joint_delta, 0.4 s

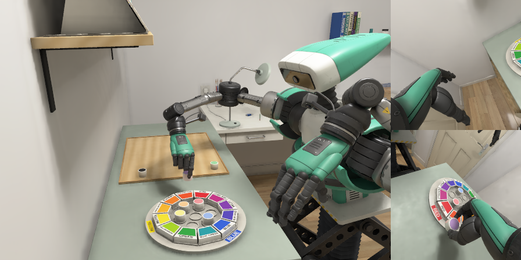R joints 113 51 -101 96 130 -68 -63, 492 -122 88, 0 0 -100, -18 98 0, 17, tips 15 24 124, 15 66 125, 7 45 63, -10 42 56, -22 42 51. L joints 123 106 -66 135 92 -100 43, 336 386 256, 0 0 -100, -96 -29 0, 96, tips 15 12 123, 21 -106 124, 4 -106 125, -13 -107 122, -28 -104 102. Torso joints 186. Base. Camera 586 853 570, -12 -94 -32, -99 14 -2

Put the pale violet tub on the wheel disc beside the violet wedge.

R520396488565471605639485t501520495i503481494m500500500r499501499l501499500 L500500500500500500500500 B500500500
